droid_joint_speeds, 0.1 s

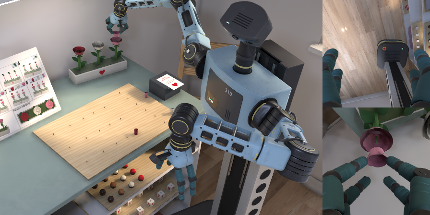R joints 32 124 -70 73 -79 55 154, 151 -830 1026, -10 -49 -87, 98 -21 1, 27, tips 18 -20 132, 19 23 132, -19 20 131, -19 -17 131. L joints 125 53 -106 103 -67 98 -42, 447 233 1110, 0 0 -100, 0 -100 0, 112, tips 19 66 131, 19 -66 131, -19 -66 131, -19 66 131. Torso joints 691. Base. Camera 960 917 2012, -43 -67 -61, -87 49 8

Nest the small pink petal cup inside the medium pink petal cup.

[0.00, -0.01, -0.05, 0.02, -0.01, -0.05, 0.02, 0.89, 0.000, 0.000, 0.000, 0.000, 0.000, 0.000, 0.000, 0.000, 0.000, 0.000, 0.000, 0.000, 0.00, 0.00, 0.00, 0.00, 0.00, 0.00, 0.00, 0.00, 0.000, 0.000, 0.000, 0.000, 0.000, 0.000, 0.000, 0.000, 0.000, 0.000, 0.000, 0.000, 0.000, 0.000, 0.000, 0.00]
